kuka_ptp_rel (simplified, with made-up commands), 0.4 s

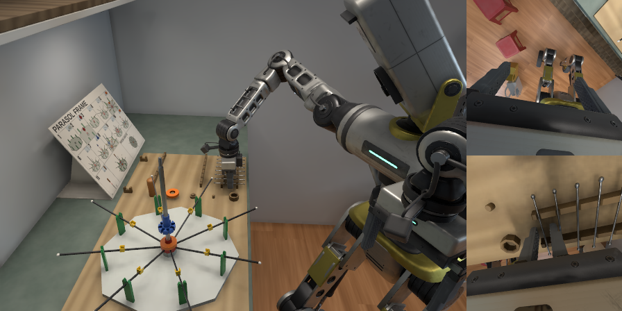R joints 28 104 -64 117 88 -56 43, 243 -456 30, -6 3 -100, -45 -89 0, 20. L joints 119 58 -82 129 123 -104 77, 282 199 322, 0 0 -100, 0 -100 0, 110. Torso joints 368. Base. Camera 650 372 701, -38 -77 -52, -90 43 3

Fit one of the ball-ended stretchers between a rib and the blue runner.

R: PTP_REL {A1 0.06, A2 0.09, A3 0.13, A4 0.11, A5 0.12, A6 -0.20, A7 0.02}
R: GRIP(0.0)
